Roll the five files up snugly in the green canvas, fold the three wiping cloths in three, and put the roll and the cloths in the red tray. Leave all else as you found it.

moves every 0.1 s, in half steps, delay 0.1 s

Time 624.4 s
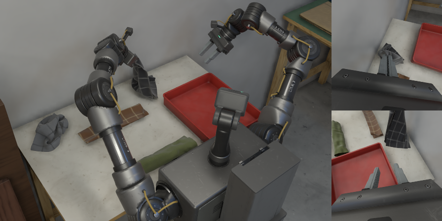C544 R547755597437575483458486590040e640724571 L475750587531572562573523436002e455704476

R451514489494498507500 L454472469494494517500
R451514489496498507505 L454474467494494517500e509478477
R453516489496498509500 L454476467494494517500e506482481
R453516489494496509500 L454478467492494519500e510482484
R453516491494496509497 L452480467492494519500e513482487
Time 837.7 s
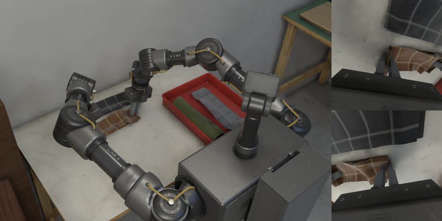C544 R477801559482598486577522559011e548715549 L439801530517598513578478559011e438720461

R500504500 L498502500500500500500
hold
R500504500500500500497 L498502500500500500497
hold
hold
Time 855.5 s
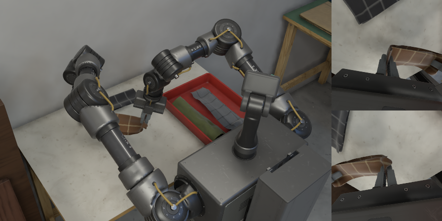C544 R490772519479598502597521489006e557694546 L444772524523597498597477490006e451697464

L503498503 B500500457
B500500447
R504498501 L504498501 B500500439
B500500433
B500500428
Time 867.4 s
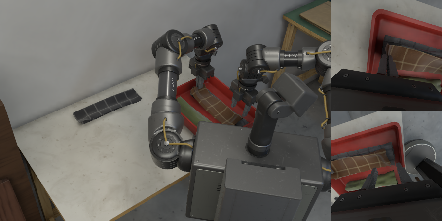C544 R583778543496600505560507420052e641693518 L547790593499600501561502421004e511704544

L497504503516500512500
L500506502517502514500
L500506502519500515500
L500508500519500515500
L500508498519500515500
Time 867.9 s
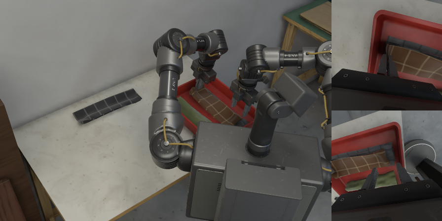C544 R583778543496600505560507420052e641693518 L546792594488598516560520422004e512703543

L500510498519500515500
L503512497517500514500
L505512495512500511500
L506510493507500506500
L506508491
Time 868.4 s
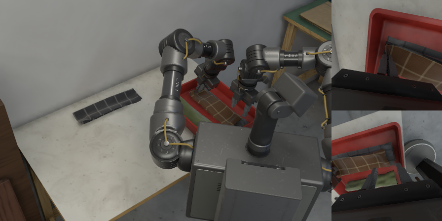C544 R583778543496600505560507420052e641693518 L547794593478593529557537426004e517702543

L507508489
L508506490
L509504488
L509504488497500497500
L509504488493500494500
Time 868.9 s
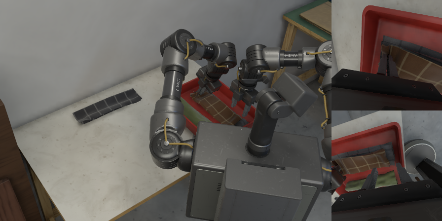C544 R583778543496600505560507420052e641693518 L549796590477593530557537426004e518703543

L508504490488500491500
L508504492486500489500
L506502493488500491500
L503502495491500494500
hold
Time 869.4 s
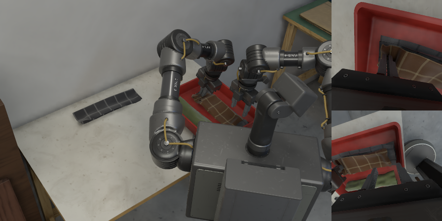C544 R583778543496600505560507420052e641693518 L551796588484596521559526424004e515704543

L500502498498500498500
hold
hold
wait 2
L500500502497500497500
L500502502493500494514
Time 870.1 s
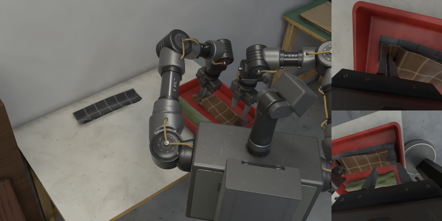C544 R583778543496600505560507420052e641693518 L551796588485597520559525423004e514704544

L498502502489500493504
L497502503488500491507
L497502503486500489500
L497502505486500489500
L497502503486500489505
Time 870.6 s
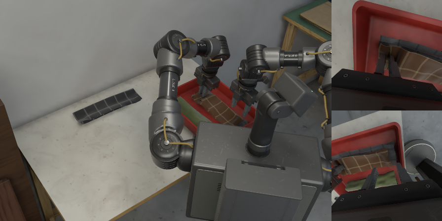C544 R583778543496600505560507420052e641693518 L551797589492599511560514421011e512705544

L495502505486500489511
L494500507486500489500
L494500507486500489505
L496500507490500492500
L497502505495500497503
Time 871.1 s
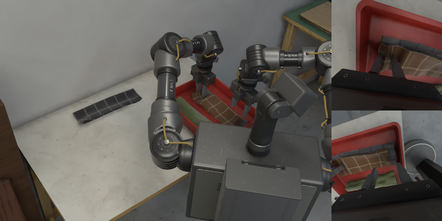C544 R583778543496600505560507420052e641693518 L549797590501600499561498421027e509708545

L497500503
L497498503
L498492502502500500500
L498484500503500503500
L500474500505500505500
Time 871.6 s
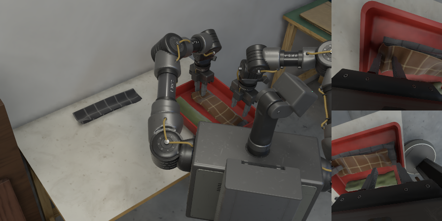C544 R583778543496600505560507420052e641693518 L549797591503600496561495421030e510709545

L500466500505500505505
L500460498505500503500
L498458498502500500506
L497456495
L497458493500500500505
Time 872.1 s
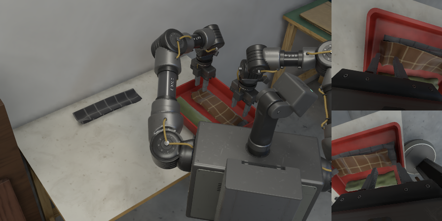C544 R583778543496600505560507420052e641693518 L548788591500600500561500421037e510703543

L498462489
L498466489500500500503
L497472493
L497480495
hold
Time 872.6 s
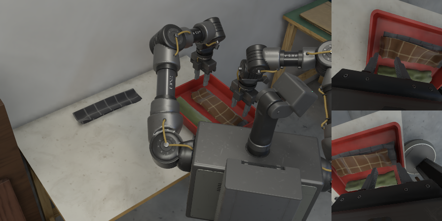C544 R583778543496600505560507420052e641693518 L548779589500600501561500421045e509697541

hold
hold
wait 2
L502498498
hold
hold
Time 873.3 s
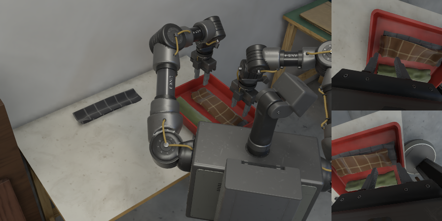C544 R583778543496600505560507420052e641693518 L548778589500600500561500421045e509696541

L500500500
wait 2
B500500502
B501500509
B503500521
R496500501 B504500532
L496502501 B506500543
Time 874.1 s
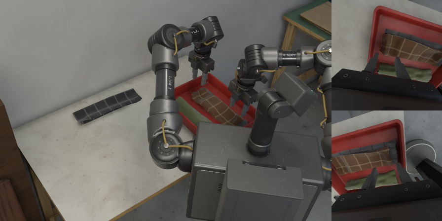C544 R580778544496600505562507422052e639693520 L544778588500600500563500422045e506696539

B507500552
L496500499 B508500560
B508501567
B509501573
B510501577
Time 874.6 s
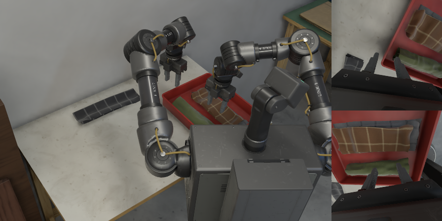C544 R560778547495600504575507434052e619693535 L516778585500600500575500434045e485696528

R498500498 B511501579
R498500500 B511501580
L500498498 B511501581
B510501580
B510501575
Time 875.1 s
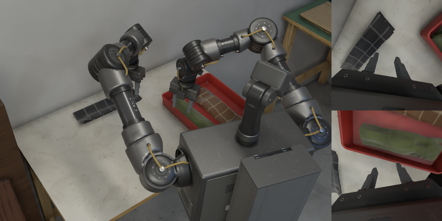C544 R522778544494600502592507461052e586693550 L469778565500600500592500461045e459696504

B509501571
B508501565
B507501556
R502498498 L502500500 B507500547
R504498501 B505500539
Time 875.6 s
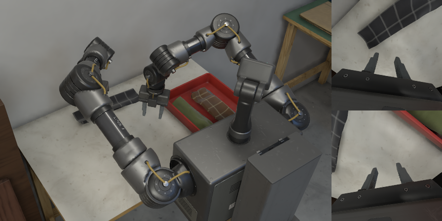C544 R495778532494600501599506485052e555693555 L438778540500600500599500486045e444696478

L502500502 B504500528
L503498503 B502500518
R504500501
hold
hold
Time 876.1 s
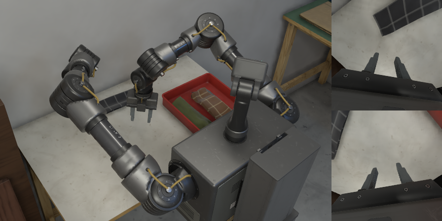C544 R486778527494600501600506494052e543693554 L429778529500600500600500495045e440696469

hold
R498500500 L500500500
hold
hold
R502500502 L500500500500500500504
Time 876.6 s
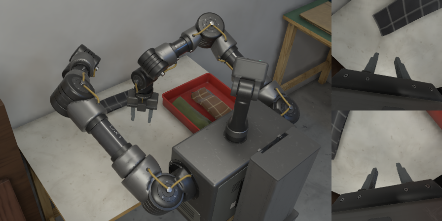C544 R486778527493600500600507494052e544693555 L429778530500600500600500495045e440696469

R499502514500496500500 L499502504500496500500
R496506528502490500504 L498506510502490500503
R491510547504484501500 L498510516504484501500
R490512561504480501500 L498512520504480499500
R490514572504476501500 L497514522504476499500
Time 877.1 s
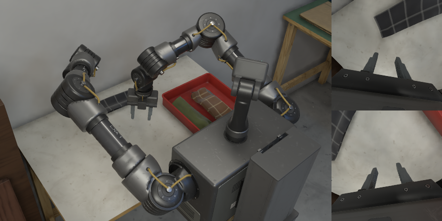C544 R485779532493600501600507500055e545694556 L429779532500600502600500501048e440698470

R489514575504476501500 L497514524504474499504
R489514577506476501500 L498516526504474501500
R489514577506476501500 L496516526506476501500
R489516577506474501500 L496514526506476499500
R489516575506474501504 L497514524506474499504
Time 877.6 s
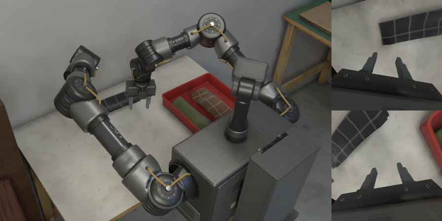C544 R483783551492600503597507522056e547696560 L428783538499600505598500522052e441703474

R489514575506474501500 L499516524504474499500
R489514575506476501500 L497516524504474501500
R489514577506476501500e494510501 L497514524504474501500
R487516575506476501500 L497514524506476499503
R489514569504476501500 L497514522506478499500
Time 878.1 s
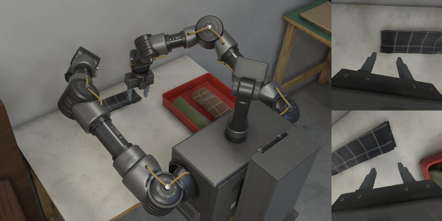C544 R480787571491599506590506543060e546700562 L427786544498600509590498544056e442708478

R492512562504480501500 L496512520504480501500
R493508550504484501500 L498510518504484501500
R496506536504488501500e495520505 L499508512502488500500
R498504518
L500500502500498500504
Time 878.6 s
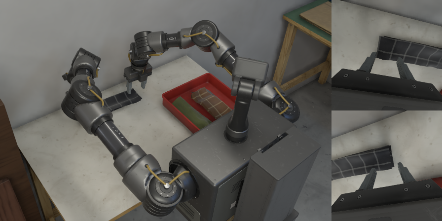C544 R478789585489599507581505558060e544704562 L427790549497599512582496558059e443712480

hold
hold
L500498498500500500497
hold
hold
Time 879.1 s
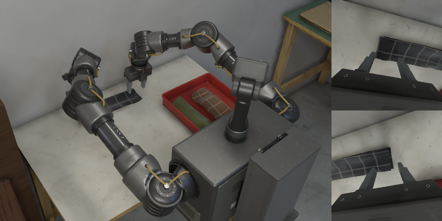C544 R477790586489599507581504558060e544705562 L427790549496599512581496558062e444712481

L500500500
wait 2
R498504502 L498504502
R495508505498498500503 L495510503498498498504
R492516506497498497500 L493516503
R490522508497498497500 L491522504498498498500
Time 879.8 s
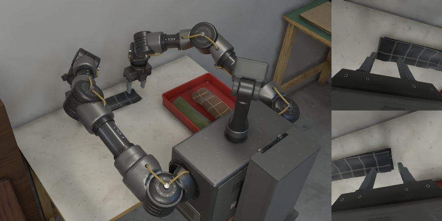C544 R477791586489599506581505559060e543706562 L426791549497599511581495559060e444713482

R492528506497498497497 L491526502498500500500
R495528505e485536501 L493528503496500499500
R497530503 L498528502
R500526502 L500528502
R500522500 L500522500
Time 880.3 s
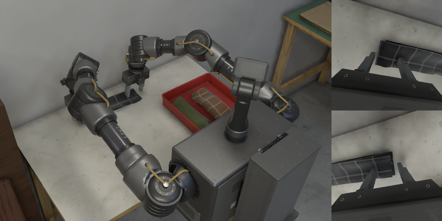C544 R475798588491600504580505560058e539713561 L424798550498600509580496559064e446718485

R498516498 L500516500500500500503
R500510500 L500510500500500500503
R500506500 L500506500500500500496
L502502500502500500496
R500502500500500500496 L504502501
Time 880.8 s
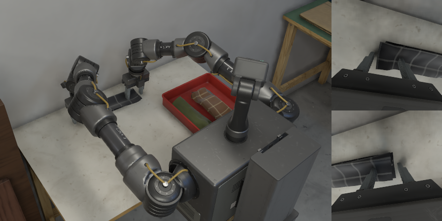C544 R475801588491599504580505560058e539716561 L424801550498600509580496559065e446720485

R498502500 L505502503500500498496
R497502497
R497502497498500502496 L505502505500500498496
R495502497 L505502505
R495502497500500502496 L507502506500500498496
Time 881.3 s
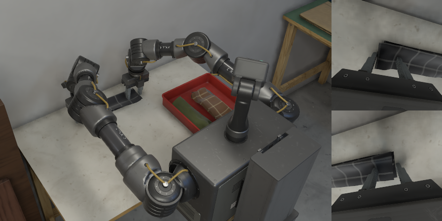C544 R475801587491599504580505560051e538716561 L425801550499599510580495560054e446720485

R493502494500500502500 L507502506
R495502497498500502496 L505502505502500498496
R495502497498500502500 L505502505
R495502497500500502496 L503502503503500497496
R493502496499500504500 L505502505
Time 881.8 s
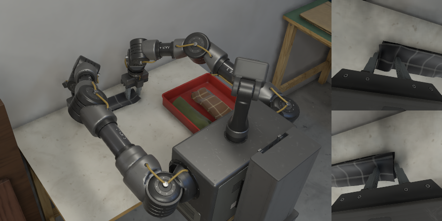C544 R474801587490599503580506559043e538716561 L426801551499599511580494560047e446720486

R495502497497500503496 L505502505503500497496
R495502497 L507502506
R495504497498500502496 L507502506503500497496
R493504494497500503500 L507504506
R493504496497500505496 L505504505503500495496
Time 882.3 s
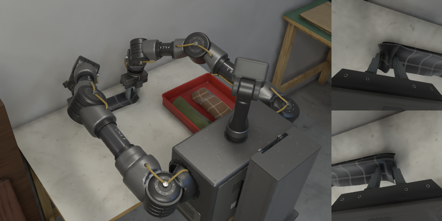C544 R473801586488599502580508559032e538716561 L427801552502599512580491560036e445721485

R493504496 L505504505503500495500
R493504496497498505496 L505504505504500493496
R491504496494498507500 L507504506506500493500
R493504496494500509496 L505504505506500493496
R493504496494500509500 L507504506506500491500
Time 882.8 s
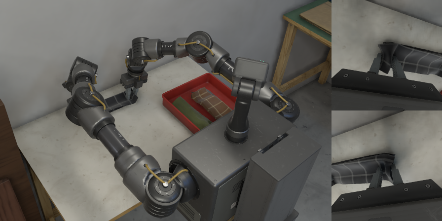C544 R472801585484599499579513559021e540717563 L428800553505599515579487559026e444721484

R493504496492500508496 L507504506507500489496
R493504496492500508500 L505506505506500491500
R496504499494500507496 L501506504503500495496
hold
R498504502500500502496 L501506504500500498496
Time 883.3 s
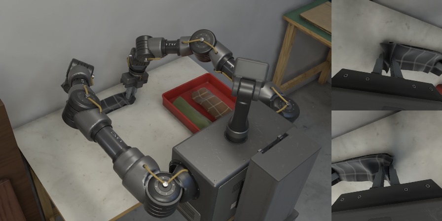C544 R471800584478597495578521558015e544717567 L429800553511598519578480559019e441722482

hold
R498504500500500500497 L500504502502500498496
hold
R500504502 L500504502500500500497
hold
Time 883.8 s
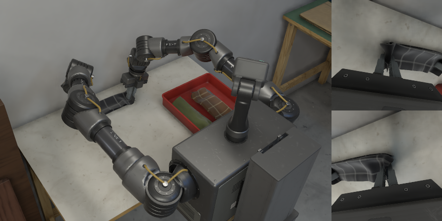C544 R471800584478597495578521559009e544717567 L429800553511597519578479559013e441722481

R500504502500500500497 L500504502500500500497
L500504502502500500506
hold
hold
hold
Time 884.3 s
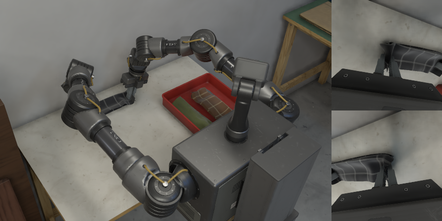C544 R471800584478597495578521559008e544717567 L429800553511598519579480559013e441722481

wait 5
R500500500 L502500502
R500496500 L502496500
R500488500 L500488500
R502480498 L501480496
R503472497 L503474495
R505470495 L504470493
